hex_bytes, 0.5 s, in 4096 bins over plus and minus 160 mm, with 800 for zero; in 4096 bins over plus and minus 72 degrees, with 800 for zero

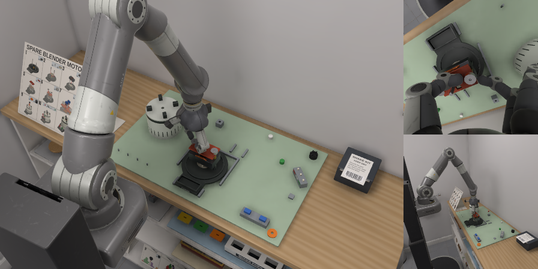R -48 1078 972, 0 100 0, -47 0 88, 30, tips 0 -28 157, 30 122 160, 0 25 160, -30 124 158. Base. Camera 1197, -2 73 68, 100 2 0

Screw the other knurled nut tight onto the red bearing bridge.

8008008008008007FADE48008437FE8008008048007C4802800800800800800800
